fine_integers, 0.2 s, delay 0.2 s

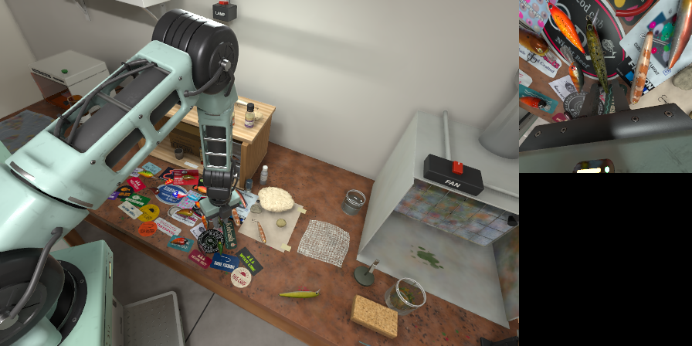R 545 152 12, 0 0 -100, 97 23 0, 23. Camera 440 -314 740, 30 63 -72, 94 -34 9
54515,15236,1202,-19427,-24680,69,2342

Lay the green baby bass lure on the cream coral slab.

54589,15234,1134,-19414,-24695,59,850
